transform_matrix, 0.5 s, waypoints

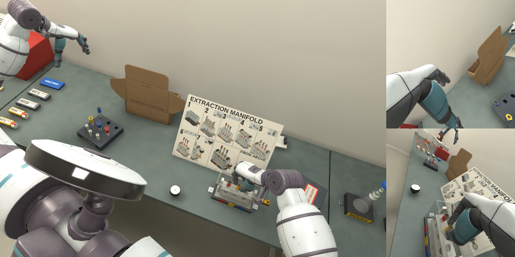R 633 -217 120, 5 5 -100, 33 94 7, 5, tips 21 41 154, 24 76 156, 9 56 79. L 547 638 321, 0 0 -100, -100 0 0, 119, tips 21 13 152, 30 -130 154, 6 -130 154. Camera 39 -313 1063, 56 33 -76, 61 -78 11
right matrix: -0.942 0.331 0.046 0.633 0.334 0.941 0.054 -0.217 -0.026 0.066 -0.997 0.120; gripper: 0.005; thumb: 0.021 0.041 0.154; index: 0.024 0.076 0.156; middle: 0.009 0.056 0.079
left matrix: 0.000 -1.000 0.000 0.547 -1.000 0.000 0.000 0.638 0.000 0.000 -1.000 0.321; gripper: 0.119; thumb: 0.021 0.013 0.152; index: 0.030 -0.130 0.154; middle: 0.006 -0.130 0.154

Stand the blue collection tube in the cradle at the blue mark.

right gripper: 0.011; thumb: 0.022 0.036 0.153; index: 0.023 0.079 0.155
left matrix: 0.000 -1.000 -0.001 0.547 -1.000 0.000 0.000 0.638 0.000 0.001 -1.000 0.321
